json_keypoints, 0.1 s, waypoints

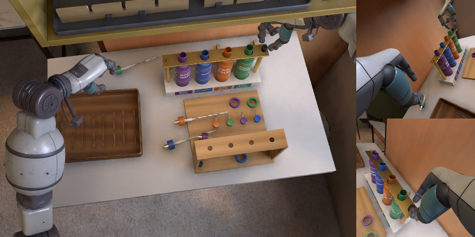R 828 -283 232, -12 17 -98, 83 56 0, 6, tips 22 38 153, 24 76 155, 9 54 92. L 742 233 270, 24 -21 -95, -71 63 -32, 20, tips 22 -30 153, 22 -86 154, 9 -54 93. Base. Camera 263 77 1195, 33 -4 -94, -13 -99 0
{"right": {"points": [841.9, -303.4, 349.2, 816.9, -290.7, 231.8, 838.9, -275.9, 231.7], "thumb": [21.6, 38.2, 153.2], "index": [23.8, 75.9, 155.1], "middle": [8.8, 54.2, 92.5]}, "left": {"points": [713.5, 258.0, 383.7, 727.6, 245.5, 263.5, 755.9, 220.2, 276.1], "thumb": [21.7, -29.9, 153.0], "index": [22.4, -86.4, 154.5], "middle": [9.0, -54.3, 93.1]}, "base": [0.0, 0.0, 0.000]}

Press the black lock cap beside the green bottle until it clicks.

{"right": {"points": [842.9, -304.5, 348.7, 819.7, -288.8, 231.6, 836.5, -277.5, 231.6], "thumb": [21.6, 42.2, 153.2], "index": [24.8, 69.9, 155.1], "middle": [8.7, 54.5, 92.3]}, "left": {"points": [713.3, 257.0, 384.2, 727.4, 245.2, 263.8, 756.3, 219.0, 276.8], "thumb": [21.6, -29.9, 153.7], "index": [22.3, -86.0, 154.4], "middle": [8.9, -54.3, 93.3]}, "base": [0.1, -0.2, 0.001]}
